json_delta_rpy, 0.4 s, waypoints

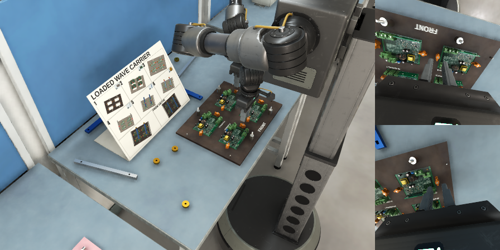R 312 -137 74, 0 0 -100, -9 -100 0, 23. L 205 50 76, 0 1 -100, 10 99 1, 23. Base. Camera -65 1007 1049, 34 -60 -73, -88 -48 -1

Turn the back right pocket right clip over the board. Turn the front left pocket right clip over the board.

{"right": {"position": {"x": -0.7, "y": 1.1, "z": -45.5}, "rotation": {"roll": 0.1, "pitch": 0.6, "yaw": -0.1}}, "left": {"position": {"x": 1.3, "y": 1.1, "z": -47.3}, "rotation": {"roll": -0.1, "pitch": -0.1, "yaw": 0.2}}}
